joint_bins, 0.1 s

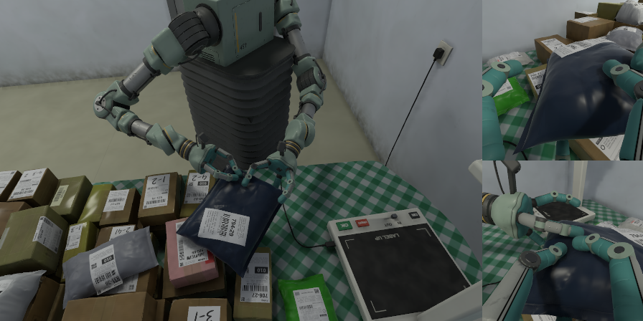R joints -48 42 27 132 -119 14 -81, 365 -382 219, 94 25 -21, 12 -87 -48, 27, tips 0 -2 147, 20 11 144, -31 23 148. L joints 47 -13 -72 65 -107 20 -103, 460 -374 193, 17 -96 -20, -83 -25 49, 111, tips 0 63 147, 55 -32 146, -55 -32 146. Torso joints 263. Camera 725 -704 798, -49 47 -73, 74 67 -7

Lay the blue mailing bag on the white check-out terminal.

128 128 128 128 128 128 128 22 128 128 128 128 128 128 127 128 128 128 128 128 128 128 128 128 197 128 128 128 128 128 128 128 128 128 128
